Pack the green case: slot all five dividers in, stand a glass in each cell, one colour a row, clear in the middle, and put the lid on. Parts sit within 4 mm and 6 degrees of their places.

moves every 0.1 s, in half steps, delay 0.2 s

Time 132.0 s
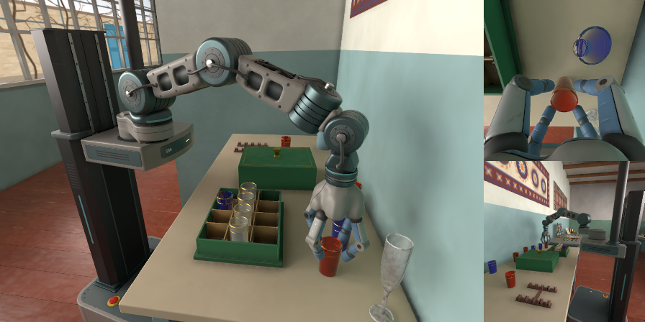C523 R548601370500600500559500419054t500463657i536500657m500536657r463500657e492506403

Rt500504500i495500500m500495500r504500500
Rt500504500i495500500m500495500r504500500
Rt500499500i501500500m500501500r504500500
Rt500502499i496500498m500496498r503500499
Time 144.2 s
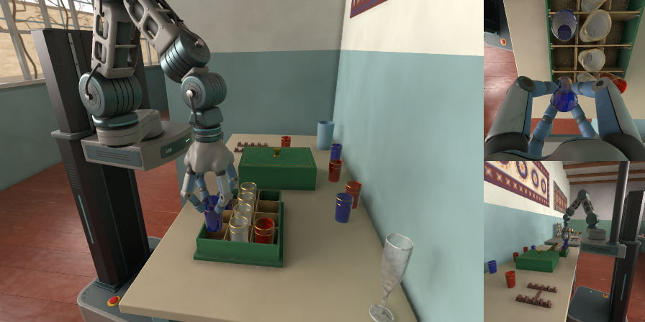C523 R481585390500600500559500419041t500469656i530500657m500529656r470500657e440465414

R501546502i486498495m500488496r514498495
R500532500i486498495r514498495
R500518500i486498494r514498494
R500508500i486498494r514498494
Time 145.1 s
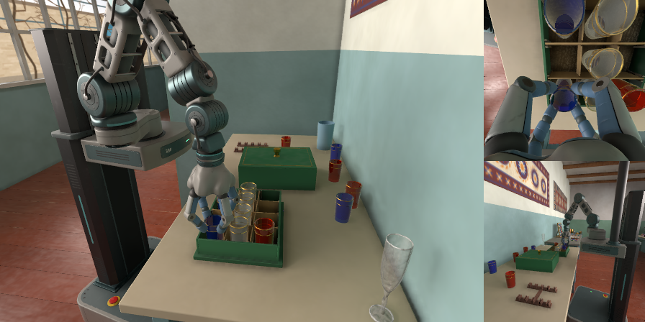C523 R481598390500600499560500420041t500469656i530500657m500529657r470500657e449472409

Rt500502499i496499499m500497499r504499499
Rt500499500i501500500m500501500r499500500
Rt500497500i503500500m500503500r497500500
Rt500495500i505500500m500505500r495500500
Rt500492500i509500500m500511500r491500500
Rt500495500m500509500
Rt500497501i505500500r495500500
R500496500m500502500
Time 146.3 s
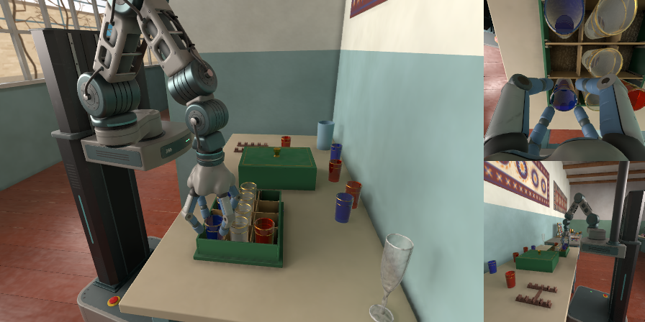C523 R481597390500600499560500420062t500460657i540500657m500540657r460500657e448471410

R562444520
R587460529
R603480533
R606494534
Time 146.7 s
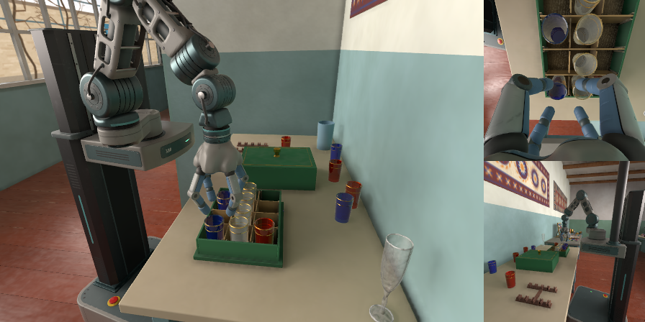C523 R488584392500600499560499420062t500460658i540500657m500540657r459500657e445466415

R606500534
R606502536
R608504536
R607506534e573538514
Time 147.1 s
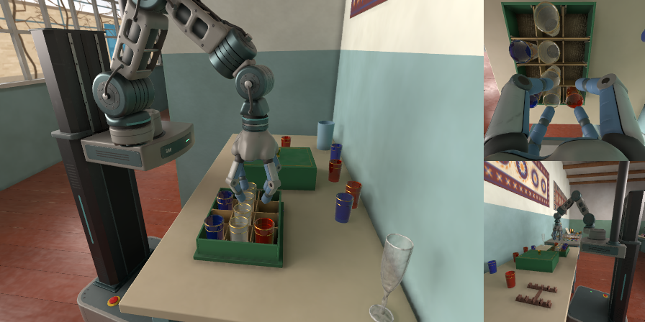C523 R510581399499600499560500420062t500460658i540500657m500540657r459500657e459469418

R606508534
R604508535501500498500
R606510534
R606512534
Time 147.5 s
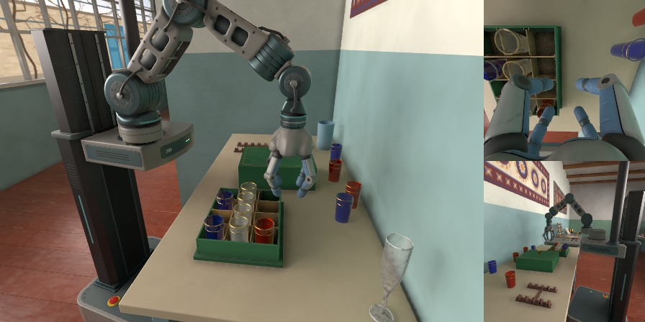C523 R532583406499600499560500420062t500460658i540500657m500540657r459500657e475477421

R604514535
R601516533
R594520531
R582522526
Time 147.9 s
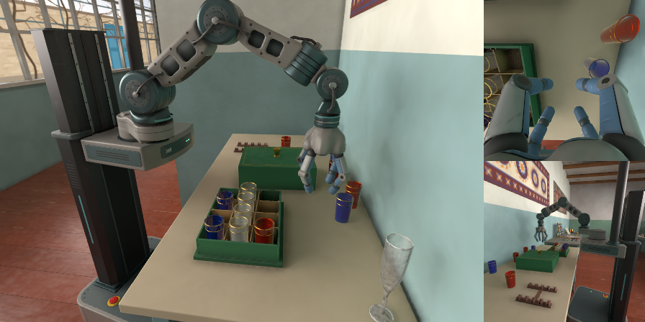C523 R554585414499600500560501420062t500460658i540500657m500540657r459500657e492487426

R559524518
R539524512
R518516505
hold
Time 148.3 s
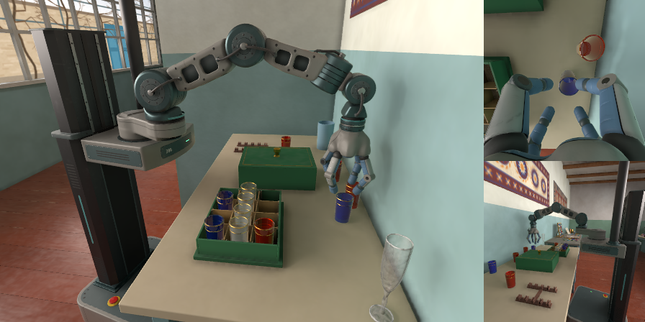C523 R571589419499600500560501420062t500460658i540500657m500540657r459500657e505500431

hold
hold
hold
R498512501
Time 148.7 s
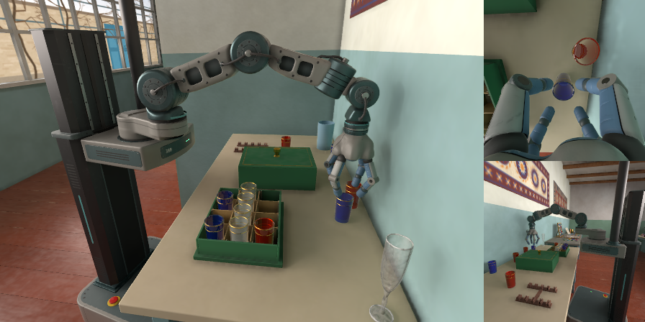C523 R574592420500600500560500420062t500460658i540500657m500540657r459500657e507502432

R496524499
R496534499
R500538500
R500534500
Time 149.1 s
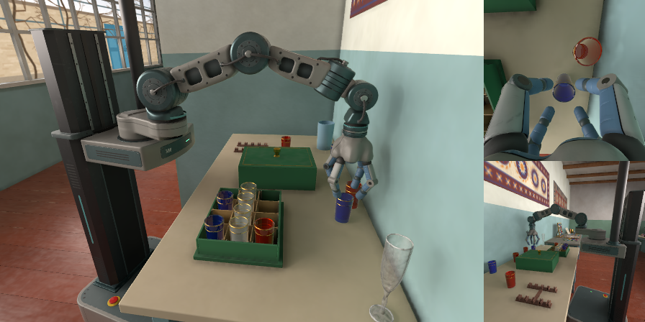C523 R573594420500600500560500420062t500460658i540500657m500540657r459500657e507503432

R500522500
R500510500
hold
hold
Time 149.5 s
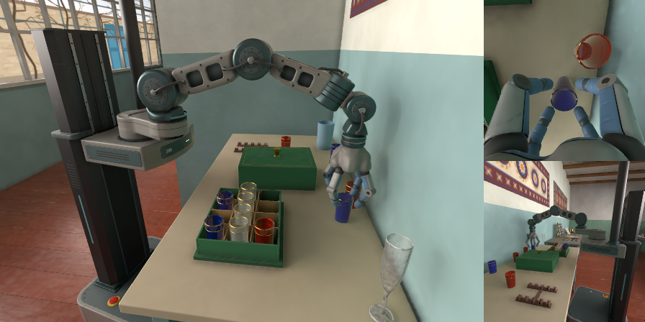C523 R573601420500600500560500420062t500460658i540500657m500540657r459500657e508506432

hold
Rt500505500i496500500m500496500r504500500
hold
Rt500505500i496500500m500496500r504500500
Rt500505500i496500500m500496500r504500500
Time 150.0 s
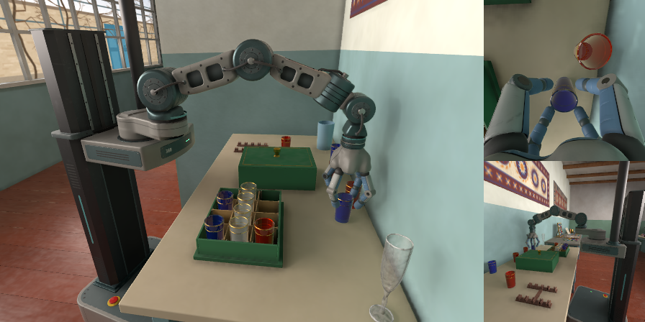C523 R573601420500600500560500420060t500461658i540500657m500540657r460500657e508507432

Rt500505500i496500500m500496500r504500500
Rt500505500i496500500m500496500r504500500
Rt500505500i496500500m500496500r504500500
Rt500505500i496500500m500496500r504500500
